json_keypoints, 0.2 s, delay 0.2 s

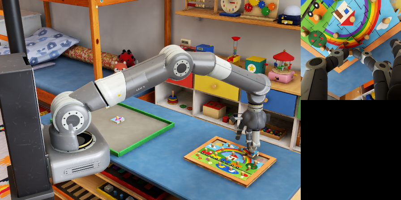R 792 -17 53, -1 0 -100, 37 93 0, 6, tips 0 -16 175, 30 96 176, 0 13 178, -30 95 177. Base. Camera -130 -1078 845, 37 84 -39, 91 -40 -2
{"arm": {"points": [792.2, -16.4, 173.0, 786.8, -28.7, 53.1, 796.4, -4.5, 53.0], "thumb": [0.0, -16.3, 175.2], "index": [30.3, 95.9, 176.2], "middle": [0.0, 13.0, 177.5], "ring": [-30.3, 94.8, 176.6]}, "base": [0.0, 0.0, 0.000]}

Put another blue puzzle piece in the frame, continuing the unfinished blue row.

{"arm": {"points": [793.0, -16.6, 160.6, 788.9, -26.1, 40.6, 796.3, -7.5, 40.5], "thumb": [0.0, -6.6, 171.5], "index": [30.3, 95.5, 176.3], "middle": [0.0, -3.0, 170.8], "ring": [-30.3, 95.4, 176.1]}}
